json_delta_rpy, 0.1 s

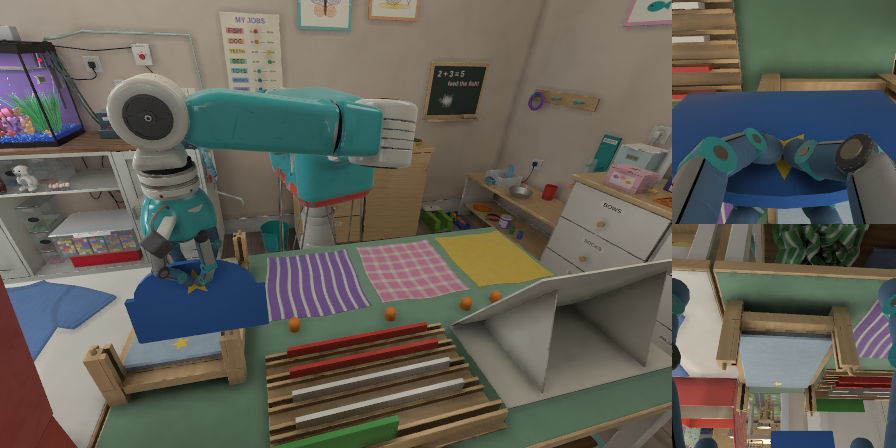R 396 8 226, 7 55 -83, -62 67 40, 126, tips 0 -73 123, 72 0 123, 0 72 123, -72 0 123. L 416 578 273, 1 0 -100, 84 54 1, 7, tips 0 9 121, 10 0 122, 0 -11 122, -11 0 122. Base. Camera 386 953 546, -38 -78 -50, -91 42 3

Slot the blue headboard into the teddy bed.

{"left": {"position": {"x": 12.4, "y": -8.0, "z": -2.1}, "grip": 0.00}}
